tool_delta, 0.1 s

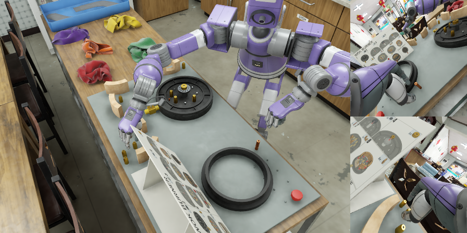R -202 872 694, -8 99 -13, -54 -16 -83, 19, tips 15 24 124, 14 71 127, 6 43 74, -10 40 66. L 336 821 724, 0 100 0, 94 0 33, 15, tips 15 -26 125, 16 -68 125, 7 -43 74, -10 -40 66. Base. Camera 967, -3 73 69, 100 4 0

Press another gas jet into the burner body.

R494533512495500500500t500500500i499500500m500500500r500500500 L500500500500500500501t500501499i500500500m500500500r500500500 B500500500
